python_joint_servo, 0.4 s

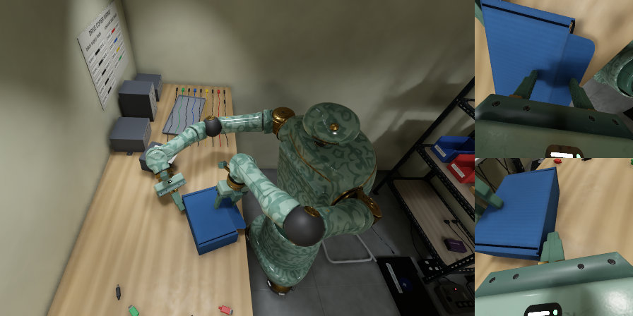R joints 93 27 -76 58 -78 94 -108, 618 -77 896, -21 79 -58, 97 25 -1, 0. L joints 132 9 -106 108 -106 86 -19, 464 -15 928, 24 0 -97, -97 0 -24, 63. Torso joints 198. Base. Camera 696 425 1714, -34 -60 -73, -91 40 10
right.servo_j([1.617, 0.475, -1.331, 1.018, -1.359, 1.640, -1.887])
right.gripper.move(0.000)
left.servo_j([2.309, 0.153, -1.857, 1.882, -1.854, 1.507, -0.338])
left.gripper.move(0.063)
torso.move(0.198)
base.move(0.000, 0.000, 0.000)

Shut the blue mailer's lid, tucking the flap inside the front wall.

right.servo_j([1.617, 0.476, -1.332, 1.018, -1.359, 1.641, -1.889])
left.servo_j([2.345, 0.119, -1.828, 1.937, -1.883, 1.517, -0.248])
left.gripper.move(0.102)
